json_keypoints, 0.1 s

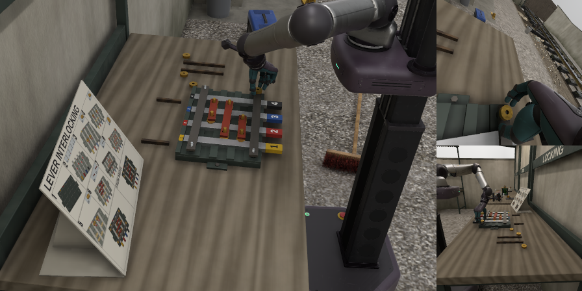R 357 -106 59, 1 -1 -100, -57 -82 0, 41, tips 14 19 124, 24 75 125, 7 75 126, -10 40 61, -22 40 54. Base. Camera 513 1410 951, -2 -80 -60, -100 -2 5
{"arm": {"points": [356.0, -104.9, 179.2, 374.1, -80.5, 59.2, 339.5, -130.7, 59.3], "thumb": [14.0, 19.4, 123.9], "index": [24.2, 75.4, 124.8], "middle": [6.7, 75.3, 125.8], "ring": [-10.2, 40.4, 60.9], "little": [-21.6, 39.6, 54.5]}, "base": [0.0, 0.0, 0.000]}

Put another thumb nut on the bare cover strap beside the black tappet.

{"arm": {"points": [357.9, -106.9, 190.4, 375.6, -82.4, 70.3, 341.5, -132.8, 70.4], "thumb": [14.2, 18.9, 123.9], "index": [23.9, 74.8, 125.4], "middle": [6.7, 75.6, 125.8], "ring": [-10.2, 39.4, 64.2], "little": [-21.0, 39.5, 56.1]}, "base": [0.0, -0.2, 0.000]}
